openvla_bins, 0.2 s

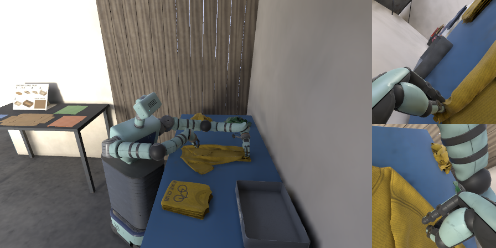R 77 164 1535, 27 84 47, 27 -54 80, 0, tips 11 36 100, 23 46 107, 2 42 105. L 411 213 1449, 6 100 5, 3 -6 100, 0, tips 11 -34 105, 18 -41 105, 3 -41 106. Base. Camera 848, -2 -91 -42

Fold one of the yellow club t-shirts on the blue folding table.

126 126 106 124 121 134 101 129 124 128 126 132 127 128 130 127 126 126 116 141 128 127 0 128 128 128 128 128 128 128 128 128 128 128 128
